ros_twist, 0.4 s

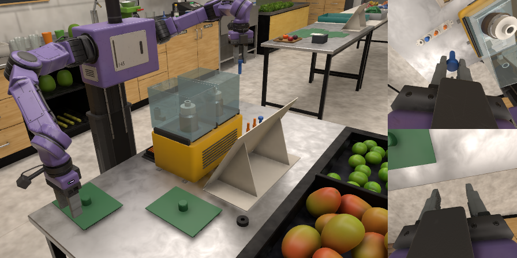R 519 -594 146, 1 0 -100, 100 0 1, 54. L 535 253 371, 0 0 -100, -64 -76 0, 24. Base. Camera 1238 -884 718, -58 68 -45, 77 64 -4

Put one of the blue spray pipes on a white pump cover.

right_twist: {linear: {x: 0.000, y: 0.000, z: 0.000}, angular: {x: 0.00, y: 0.00, z: 0.00}}
right_gripper: {position: 0.054}
left_twist: {linear: {x: -0.032, y: -0.186, z: 0.061}, angular: {x: 0.00, y: 0.00, z: 0.00}}
left_gripper: {position: 0.000}
cmd_vel: {linear: {x: 0.000, y: 0.000}, angular: {z: 0.000}}
